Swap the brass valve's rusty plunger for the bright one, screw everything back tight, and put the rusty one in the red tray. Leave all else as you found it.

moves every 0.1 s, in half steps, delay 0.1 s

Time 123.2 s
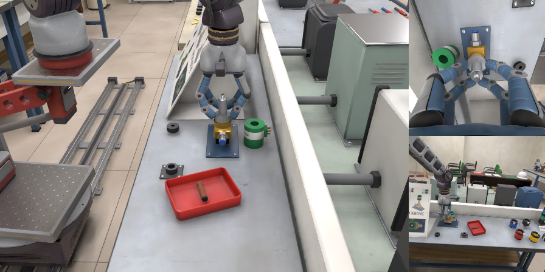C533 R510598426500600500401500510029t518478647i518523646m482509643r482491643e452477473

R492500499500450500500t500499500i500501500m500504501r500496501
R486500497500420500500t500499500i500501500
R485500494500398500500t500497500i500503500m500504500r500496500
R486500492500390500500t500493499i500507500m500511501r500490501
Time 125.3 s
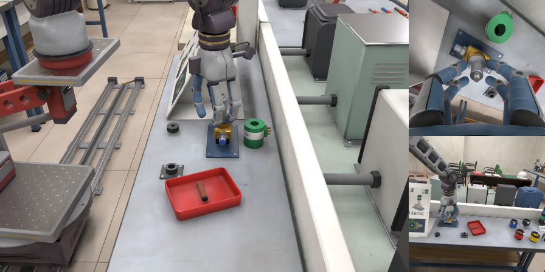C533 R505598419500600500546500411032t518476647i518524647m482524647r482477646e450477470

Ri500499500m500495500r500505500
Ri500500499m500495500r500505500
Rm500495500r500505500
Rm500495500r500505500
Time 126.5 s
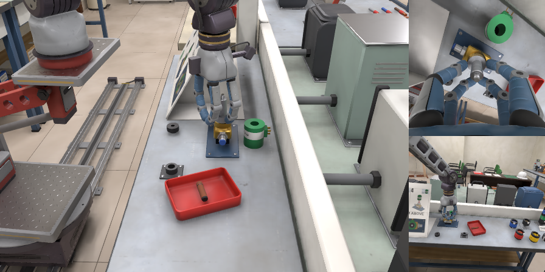C533 R505598419500600500546500411032t518477647i518524646m482508647r482493647e450477470

Rt500538478i500450467m500455460r500544460
Rt500541474i500447461m500453454r500547454
R500500500501504498500
R499498504501522498500t501540475r500546456
R498498506500544500500i500447461
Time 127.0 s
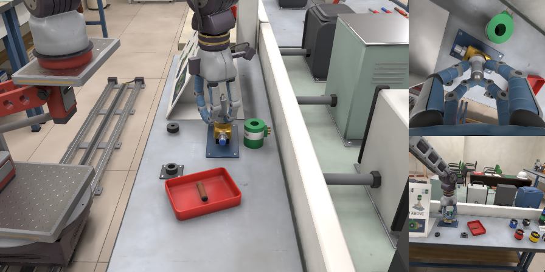C533 R505599419500600501543500410026t517480645i518522645m482505644r482496644e450477470

R499498508500554500500
R499498508500554500500
R500498506500548500500
R502498505500542500500
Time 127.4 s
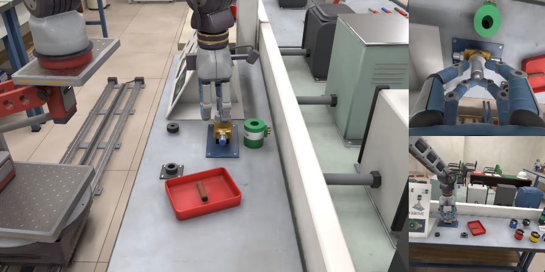C533 R504598421500600500505500400026t519480645i518522645m482505644r482496644e450477471

R502498505501538498500
R500498504501536498500
R500498504500538500500
R502498505500538500500
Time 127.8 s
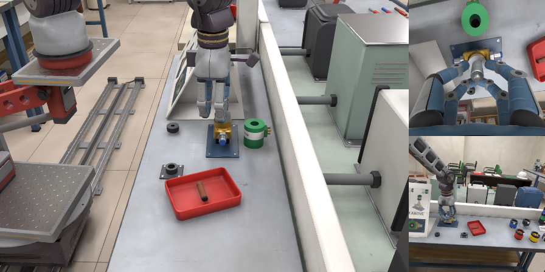C533 R505599422500600500477500403026t518480645i518522645m482505644r482496644e450476471

R502498505500538500500
R503498503500538500500
R503498503501538498500
R503498503501538498500
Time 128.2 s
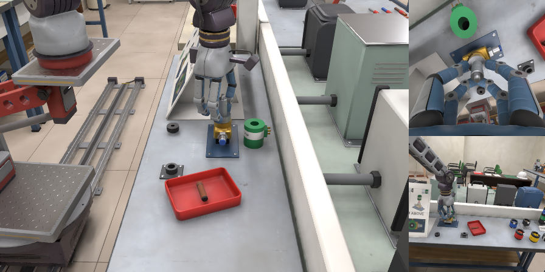C533 R505598424500600500452500412026t517480645i518522645m482505644r482496644e450476472

R502498505500540500500
R508498501498540499500
R511498500499540497500
R511498498499536497500
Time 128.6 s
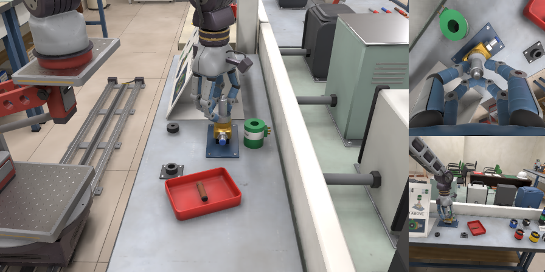C533 R505599425499600500430500429025t517481645i518521645m482505644r482496644e450476473

R510498495498524499500
hold
R509496487499502497500
R509496487
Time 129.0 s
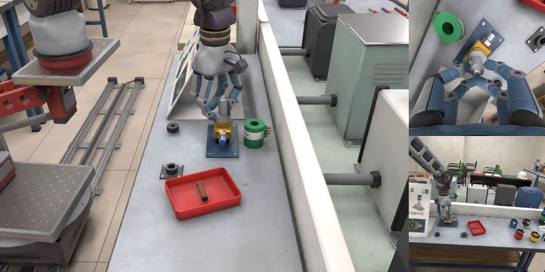C533 R505599427499600501420499440021t517483644i518520645m482505644r482496644e451476473

hold
Rt502529484i500458474m500461469r500538469
Rt501511496i500484494m500484492r500515492
Rt500499500i500499500m500499500r500501500
Ri500500501m500501500r500499500
Ri500499500
